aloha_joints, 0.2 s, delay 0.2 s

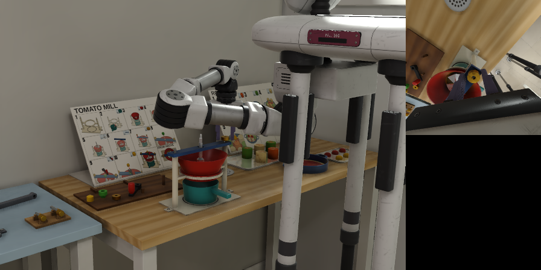R joints -69 96 68 141 69 99 148, 526 -11 203, 0 0 -100, -68 -73 0, 36. Torso joints 687. Base. Camera -654 1184 622, 71 -66 -24, -68 -74 1
[-1.200, 1.671, 1.185, 2.455, 1.208, 1.731, 2.590, 0.33, 0.687, 0.000, 0.000, 0.000]

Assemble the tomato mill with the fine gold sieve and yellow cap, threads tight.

[-1.261, 1.845, 1.238, 2.453, 1.145, 1.567, 1.666, 0.33, 0.686, 0.000, 0.000, 0.000]
